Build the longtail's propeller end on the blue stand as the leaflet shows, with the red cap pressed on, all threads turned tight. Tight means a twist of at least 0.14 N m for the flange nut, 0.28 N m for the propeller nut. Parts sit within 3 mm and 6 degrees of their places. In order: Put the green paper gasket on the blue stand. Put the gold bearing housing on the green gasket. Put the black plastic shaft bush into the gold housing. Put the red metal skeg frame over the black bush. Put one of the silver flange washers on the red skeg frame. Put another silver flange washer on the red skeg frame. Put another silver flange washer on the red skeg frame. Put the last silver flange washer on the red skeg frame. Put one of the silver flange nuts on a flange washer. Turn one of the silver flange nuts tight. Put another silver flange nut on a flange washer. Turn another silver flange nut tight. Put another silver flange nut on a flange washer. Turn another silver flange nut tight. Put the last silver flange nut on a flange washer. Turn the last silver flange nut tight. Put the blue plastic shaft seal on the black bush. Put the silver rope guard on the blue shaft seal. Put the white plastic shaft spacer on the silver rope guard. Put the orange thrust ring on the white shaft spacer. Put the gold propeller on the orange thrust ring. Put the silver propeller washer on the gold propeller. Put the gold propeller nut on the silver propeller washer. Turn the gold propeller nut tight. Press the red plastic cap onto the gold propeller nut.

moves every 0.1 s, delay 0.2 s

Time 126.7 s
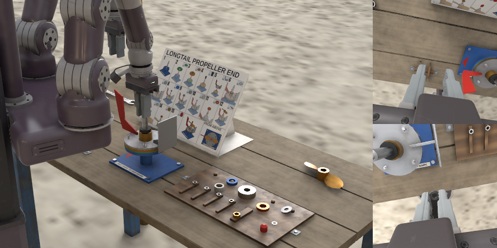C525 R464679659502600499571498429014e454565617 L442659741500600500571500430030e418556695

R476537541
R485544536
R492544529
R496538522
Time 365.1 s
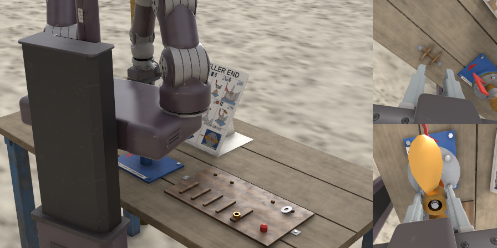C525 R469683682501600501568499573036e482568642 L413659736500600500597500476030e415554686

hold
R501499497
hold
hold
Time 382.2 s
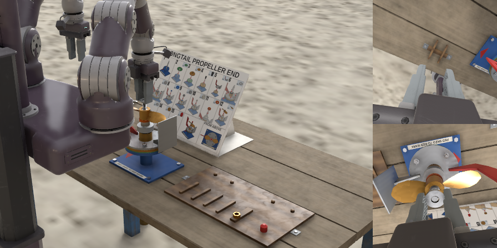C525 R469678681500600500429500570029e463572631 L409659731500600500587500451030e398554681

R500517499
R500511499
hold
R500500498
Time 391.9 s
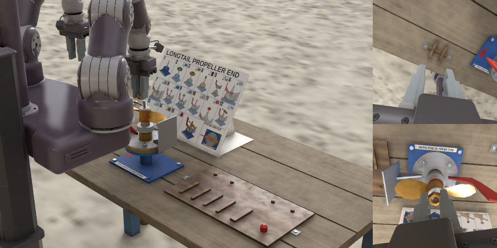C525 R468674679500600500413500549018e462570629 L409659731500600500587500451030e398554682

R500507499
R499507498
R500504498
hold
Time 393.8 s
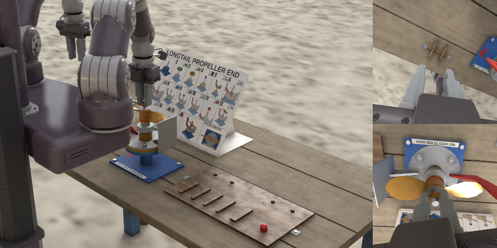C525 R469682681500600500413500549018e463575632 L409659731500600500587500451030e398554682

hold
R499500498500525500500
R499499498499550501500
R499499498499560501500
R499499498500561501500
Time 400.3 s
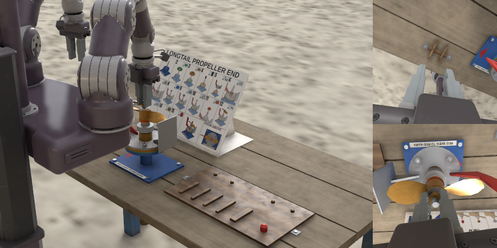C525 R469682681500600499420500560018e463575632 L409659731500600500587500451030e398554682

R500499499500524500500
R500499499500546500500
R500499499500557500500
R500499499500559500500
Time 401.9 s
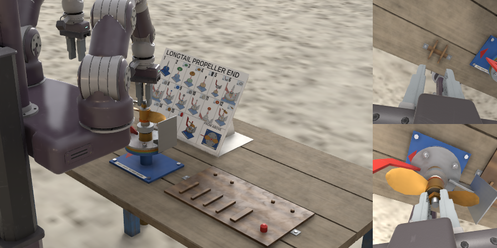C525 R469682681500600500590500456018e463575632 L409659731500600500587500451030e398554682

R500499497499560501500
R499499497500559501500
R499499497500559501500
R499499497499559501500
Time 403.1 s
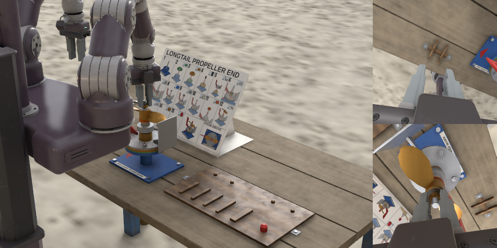C525 R469682681500600500408500461018e463575632 L409659731500600500587500451030e398554682

R499499499500499500512
hold
hold
hold
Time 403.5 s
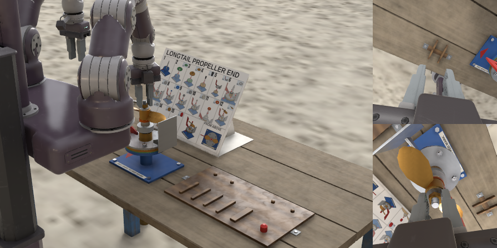C525 R469682681500600500408500461030e463575632 L409659731500600500587500451030e398554682

R501499498500496500500
R501499498500476500500
R501499498501454500500
R501500498501443500500
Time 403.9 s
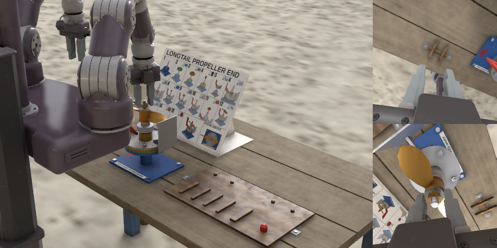C525 R469682681500600500415500448030e463575632 L409659731500600500587500451030e398554682

R501499498501441500500
R500499499500441500500
R500499499500441500500
R500499500501441500500
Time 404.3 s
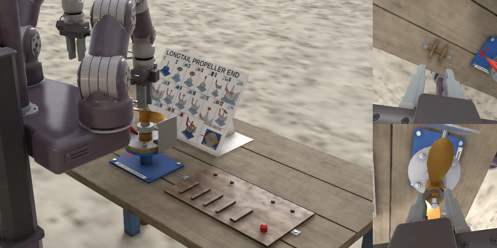C525 R469682681499600500494500400030e463575632 L409659731500600500587500451030e398554682

R500499499501441500500
R500499499501440499500
R500499499501440499500e500499504 Le500502501
R500499499500441500500
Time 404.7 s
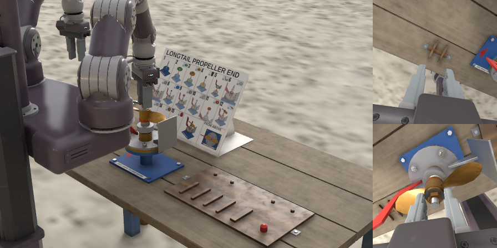C525 R469682681500600500573500431030e463575632 L409659731500600500587500451030e398554682

R500500499500441500500
R499499499501441500500
R499499498501441499500
R499499498501441499500
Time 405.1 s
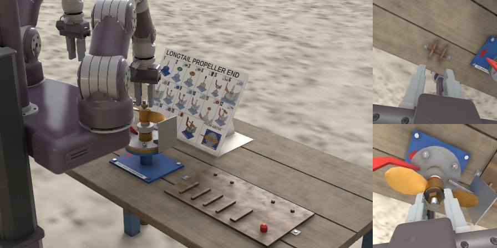C525 R469682681499600500600501501030e463575632 L409659731500600500587500451030e398554682

R499499499500441500500
R500499499500441500500
R500499498501441500500
R500499498501441500500
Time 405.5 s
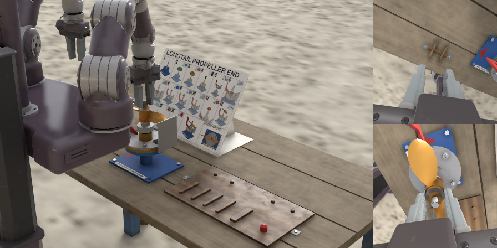C525 R469682681499600499564501577030e463575632 L409659731500600500587500451030e398554682

R499499498501441499500
R499499498501441499500
R500499498501441500500
R500499498501441500500
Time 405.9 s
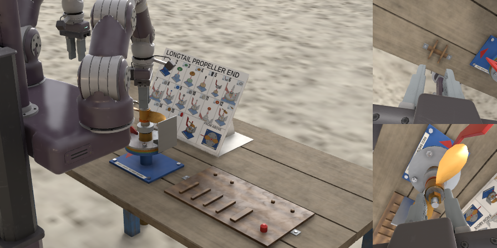C525 R469682681500600500472500596030e463575632 L409659731500600500587500451030e398554682

R501499498501445500500
R500499498500465500500
R500499498500487500470
hold
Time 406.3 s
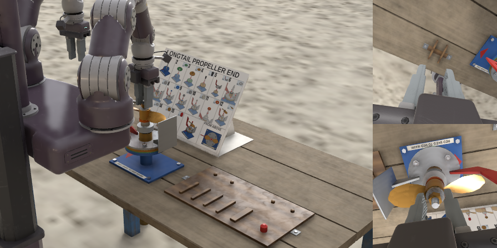C525 R469682681499600499421500562030e463575632 L409659731500600500587500451030e398554682

hold
hold
R500499499500504500500
R500499499500524500500
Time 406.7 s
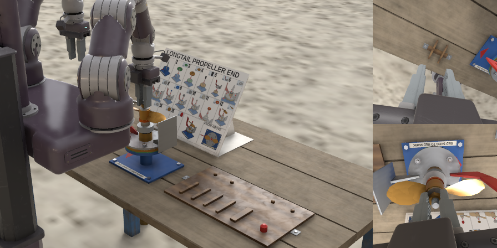C525 R469682681499600499420500561018e463575632 L409659731500600500587500451030e398554682

R500499499500546500500
R500499500500557500500
R500499500500559500500
R501499499500559500500
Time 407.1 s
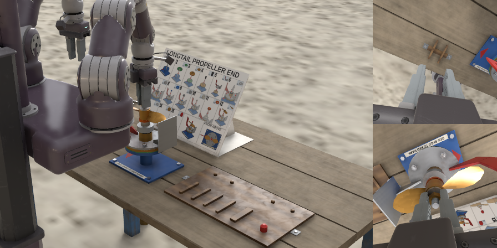C525 R469682681500600500464500593018e463575632 L409659731500600500587500451030e398554682

R501499499499559500500
R501499499499559501500
R501499499500559501500
R502499499500559500500
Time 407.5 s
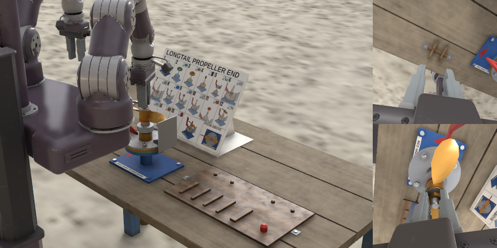C525 R469682681500600500548500588018e463575632 L409659731500600500587500451030e398554682

R502499498499559500500
R502499498499559501500
R502499498499559501500
R501499497499560501500
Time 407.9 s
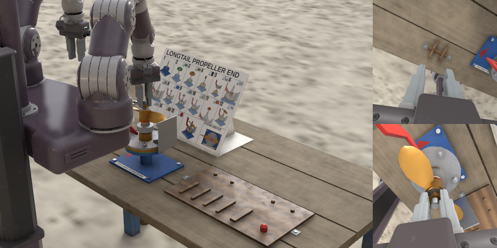C525 R469682681500600500598500520018e463575632 L409659731500600500587500451030e398554682

R501499497499560500500
R501499497499559500500
R501499497500559500500
R501499497500559501500
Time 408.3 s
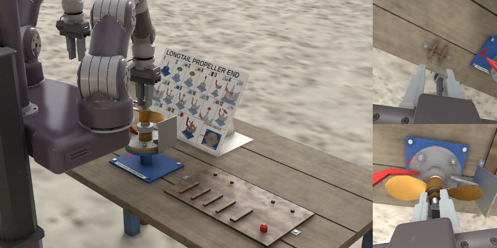C525 R469683681500600500578500437018e463576632 L409659731500600500587500451030e398554681

R500499497499559501500
R500499497499559501500
R500499497499559500500
R499499497499559500500
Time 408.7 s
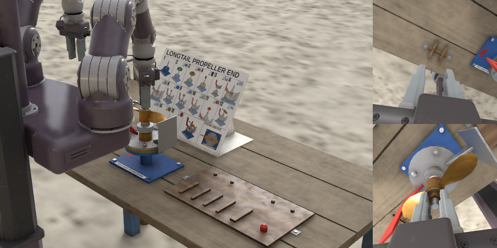C525 R470683681499600500502500400018e463575632 L409659731500600500587500451030e398554681

R499499497499559500500
R499499497500559500500
R499499498500556501500
R499499498500535501500
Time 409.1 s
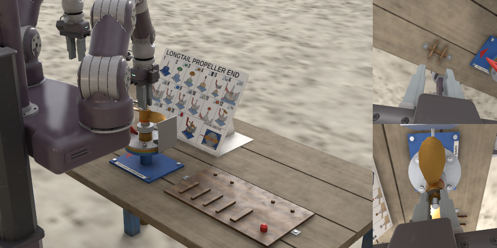C525 R469683681500600500425500434018e463575632 L409659731500600500587500451030e398554682

R500498498500513500500
hold
hold
hold
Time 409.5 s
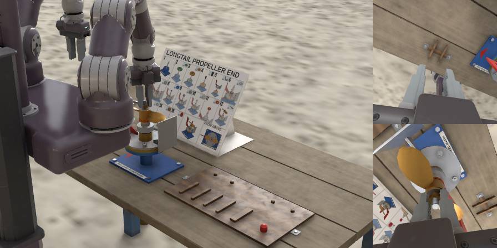C525 R469683681500600500408500461018e463575632 L409659731500600500587500451030e398554682

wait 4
R500497498500500500512
hold
hold
hold
R500500499500487500500
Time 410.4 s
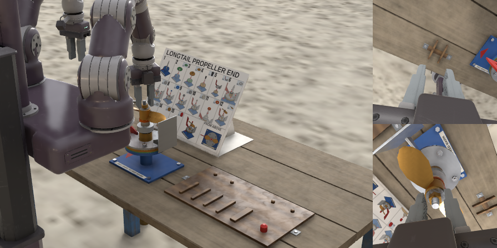C525 R469682681500600500408500460030e463575631 L409659731500600500587500451030e398554681

R500500499500464500500
R501500498500447500500
R501499498500442500500
R501499499501441500500
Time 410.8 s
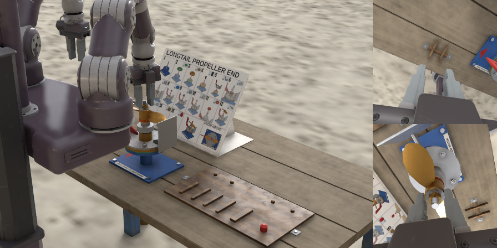C525 R469682681500600500427500432030e463575632 L409659731500600500587500451030e398554682

R501499499501440500500
R501499499501440500500
R500499500501441500500
R500499500500441499500
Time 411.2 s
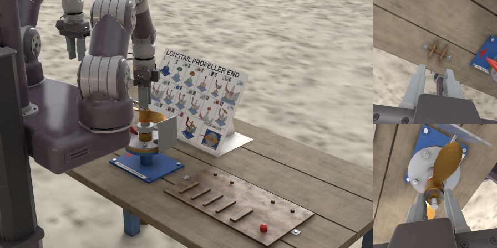C525 R470682681499600500505500400030e463575631 L409659731500600500587500451030e398554682

R500499499500441499500
R499499499501441500500
R499499499501441500500
R500499499500441499500
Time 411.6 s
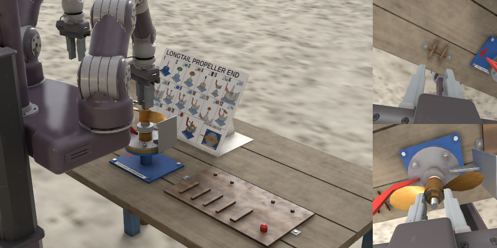C525 R470682681500600500580500440030e463576632 L409659731500600500587500451030e398554682

R500499499500441499500
R499499499501441500500
R499499498501441500500
R499499498500441500500
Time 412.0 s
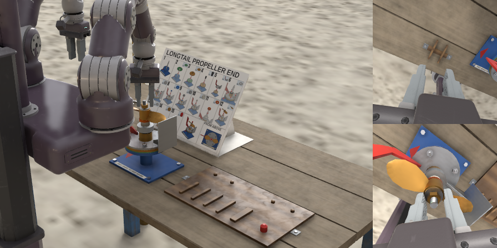C525 R470682681500600500598500522030e463576632 L409659731500600500587500451030e398554682

R499499498500441499500
R499499498501441499500
R499499498501441500500
R500499498501440500500
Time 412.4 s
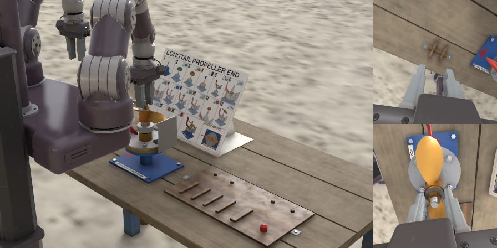C525 R469682681500600499546501589030e463576632 L409659731500600500587500451030e398554682

R500499498501440500500
R500499498501441500500
R500499498500441499500
R500499497500454499500
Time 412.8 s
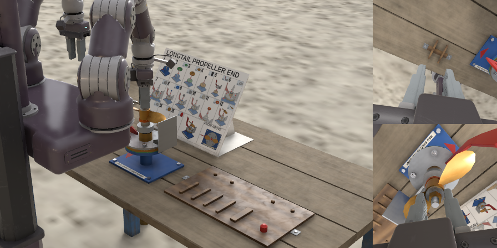C525 R469682681499600500451500587030e463576631 L409659731500600500587500451030e398554682

R500500498500477500500
R500499498501494500470
hold
R500499498
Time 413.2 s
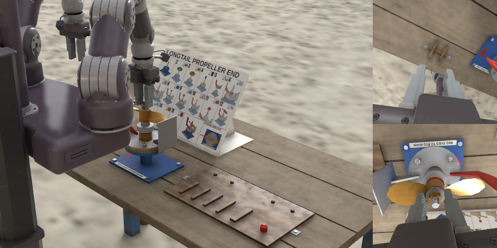C525 R469682681500600499420500560030e463576631 L409659731500600500587500451030e398554682

hold
R500499499500513500500
R500500499500536501500
R500500499500553501500
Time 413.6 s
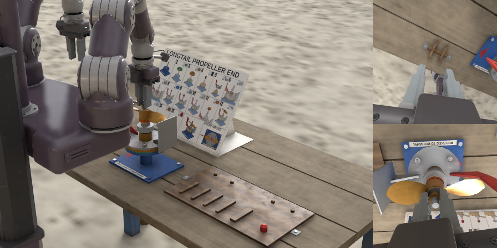C525 R469682681500600500424500565018e463575631 L409659731500600500587500451030e398554682

R501500499499559501500
R501500500499559501500
R501500500499559500500
R502500499500559500500
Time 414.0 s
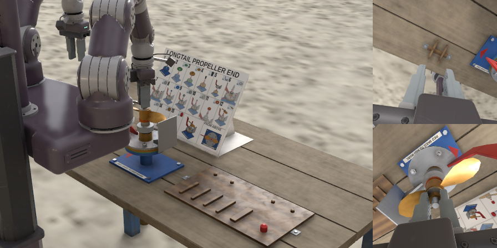C525 R469682681499600499485500599018e463576631 L409659731500600500587500451030e398554682

R502500499500559500500
R502500499499559500500
R502499499499560500500
R502499498499559500500
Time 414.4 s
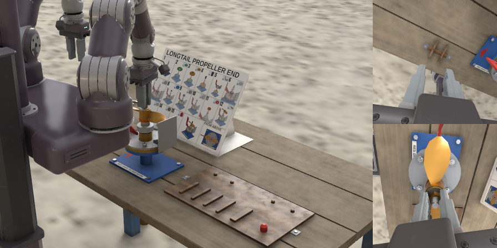C525 R469682681500600500574500568018e463576631 L409659731500600500587500451030e398554682

R503499498500559500500
R503499498500559500500
R502499497499559501500
R502499497499559501500
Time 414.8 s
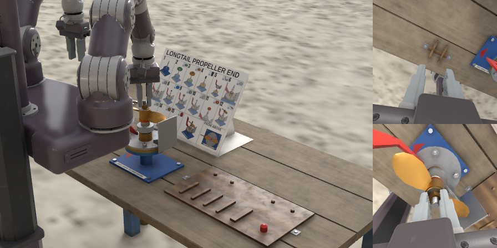C525 R469682681500600500599500487018e463576631 L409659731500600500587500451030e398554682

R502499497500559500500
R502499497500560500500
R502499496499560500500
R501499496499559500500
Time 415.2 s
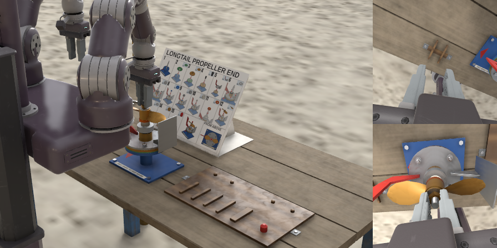C525 R469682681500600500563500422018e463576631 L409659731500600500587500451030e398554681

R501499496499559500500
R500499496499559500500
R500499496499559500500
R500499497499559500500
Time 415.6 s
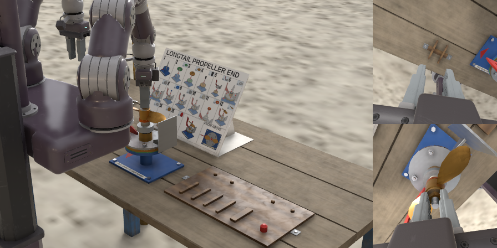C525 R469683681500600500469500405018e463576631 L409659731500600500587500451030e398554681

R500499497499559501500
R500499497500546501500
R500499497500523500500
hold
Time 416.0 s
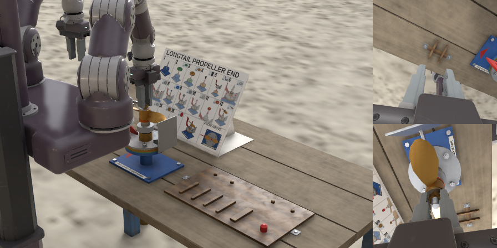C525 R469683681499600500410500456018e463576631 L409659731500600500587500451030e398554681

hold
hold
R500499498499500500512
hold
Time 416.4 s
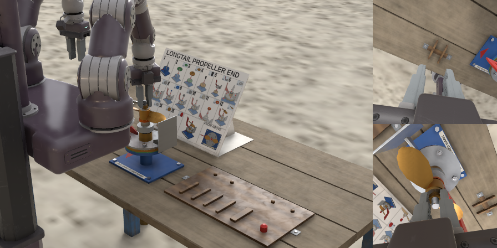C525 R469683681500600500408500461018e463576631 L409659731500600500587500451030e398554681

R500499498500499500500
hold
R500499499500487500500
R501499499500464500500
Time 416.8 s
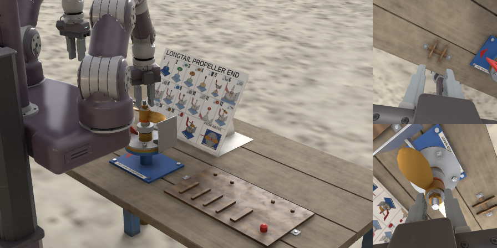C525 R469683680499600500409499459030e463576631 L409659731500600500587500451030e398554682

R501499498501447500500
R501499498501441500500
R501499499501441499500
R500499499501441499500
